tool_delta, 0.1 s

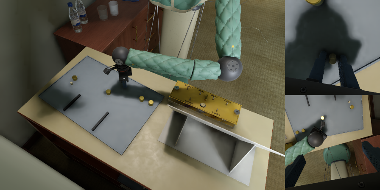R -222 296 665, 0 100 0, -85 0 53, 110. L -97 816 655, 0 100 0, -12 0 99, 25. Camera 1660, 1 82 58, 100 -1 0

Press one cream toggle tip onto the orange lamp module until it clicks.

R500500500 L501500501500500500475
